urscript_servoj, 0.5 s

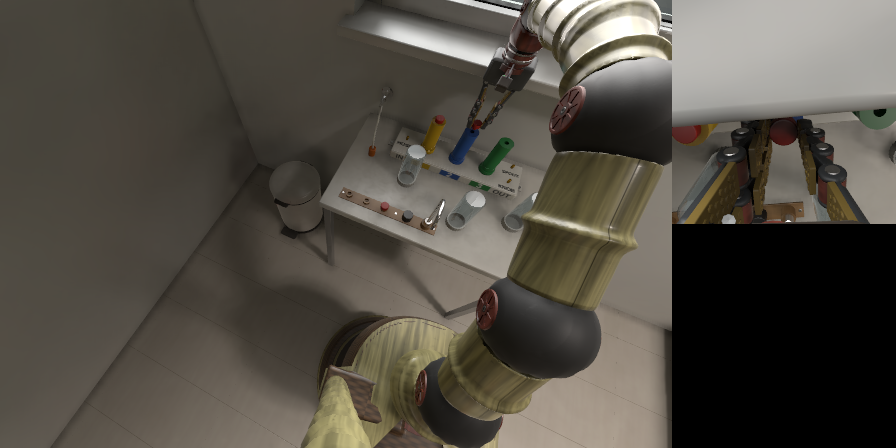R joints -1 28 15 66 0 71 11, 726 12 922, 0 -1 -100, -18 -98 1, 23. Torso joints 31. Base. Camera 37 210 1500, 41 13 -90, 31 -95 0
servoj([-0.0187, 0.4814, 0.2616, 1.1536, -0.0058, 1.2400, 0.1992])
rq_move(210)
set_torso([0.031])
set_base([0.000, 0.000, 0.0000])

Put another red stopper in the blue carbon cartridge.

servoj([-0.0205, 0.4884, 0.2836, 1.1703, -0.0057, 1.1935, 0.2011])
rq_move(223)
set_base([0.000, 0.000, 0.0004])
